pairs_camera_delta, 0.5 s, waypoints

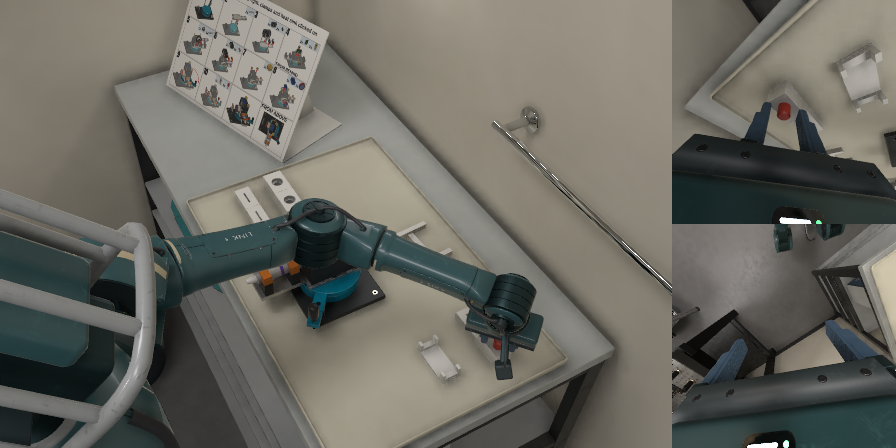R 49 386 694, 0 69 72, -6 -72 69, 110. L 276 196 1242, 12 42 90, -93 -27 25, 36. Base. Camera 1935, 0 -69 -72

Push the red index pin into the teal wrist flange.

R: position x=+0 y=+0 z=+0 | L: position x=+0 y=+2 z=+2 rotation rx=+0.0 ry=-0.1 rz=+0.1 grip=-36
